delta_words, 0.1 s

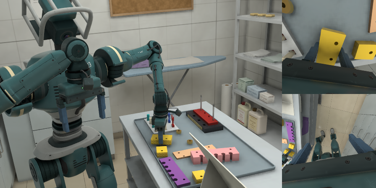R -185 344 776, 0 100 0, -75 0 -66, 110. L 59 691 1288, -1 100 1, -21 1 -98, 54. Base. Camera 1573, -2 33 94, 100 6 0

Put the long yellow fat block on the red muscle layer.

R left 1 L right 11 up 31 away 11 ccw 5 close 8 B500500500
